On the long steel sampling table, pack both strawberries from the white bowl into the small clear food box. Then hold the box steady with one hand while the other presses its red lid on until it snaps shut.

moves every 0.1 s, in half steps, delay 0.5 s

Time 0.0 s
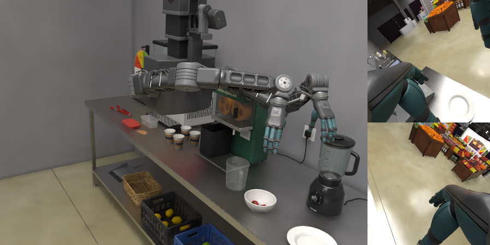C520 R591628542505600501461503408096t515488623i521606624m504606625r487607622e508577575 L641630573496600495483504599095t515512623i521394624m504394625r487393622e630632674

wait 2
Ri501500500r500489501
Ri502500500m501500500r500458494
Ri502500500m502500500r502437467
Rm502500500r503449447
Rr502478457
Rr501496479
Rr500499493
Rr500500495
hold
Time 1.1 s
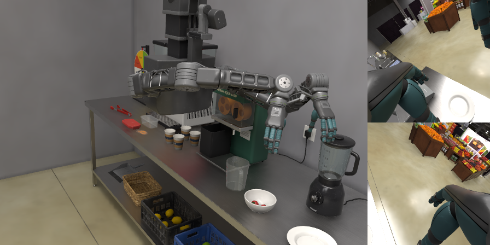C520 R591628542505600501461503408096t515488623i523605624m505606625r488562613e508577575 L641630573496600495483504599095t515512623i521394624m504394625r487393622e630632674

Li501500500r500511501
Li502500500m501500500r500542494
Li502500500m502500500r502563467
Lr503551448
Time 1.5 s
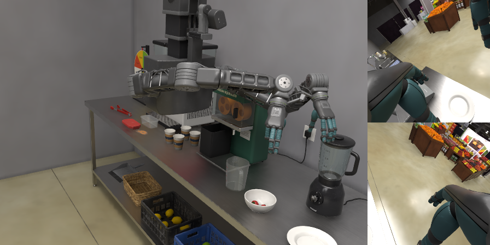C520 R591628542505600501461503408096t515488623i523606624m506606625r490539570e508577575 L641630573496600495483504599095t515512623i521394624m504394625r487393622e630632674

Lr503523456
hold
Lr500500492
Lr500500496
